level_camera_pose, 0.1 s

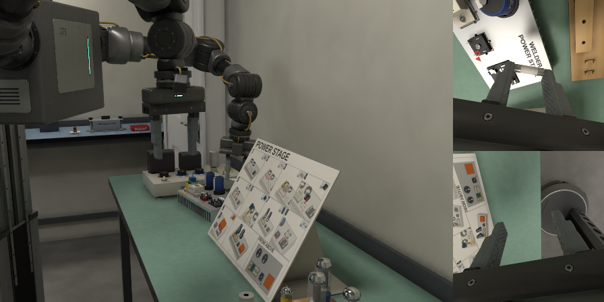R -100 178 910, 0 100 0, -88 0 -47, 60. L 23 373 1470, -11 99 1, 99 11 -10, 37. Base. Camera 490, 0 19 98, 100 1 0
R475544477500600500412500453060 L506593617489599501599511490037 B500500500

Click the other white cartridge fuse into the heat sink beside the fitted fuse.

L500594613487599507587514454027
